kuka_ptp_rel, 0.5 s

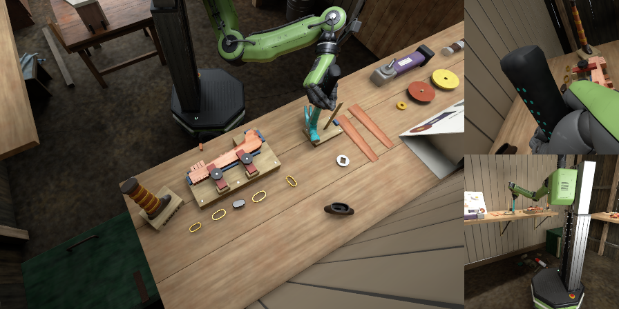R joints 24 63 89 -111 150, 419 -698 1045, 44 -70 -56, -89 -44 -15, 0, tips 15 44 122, 21 49 125, 7 45 124, -12 49 120. Torso joints 641. Base. Camera 128 -1113 1623, 1 43 -90, 100 -4 -1

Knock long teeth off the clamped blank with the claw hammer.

PTP_REL {A1 -1.85, A2 2.17, A3 -5.94, A4 0.24, A5 4.97}
SET_ring({ring_x 0.9, ring_y -1.6, ring_z 0.2})
SET_torso({t1 3.1})
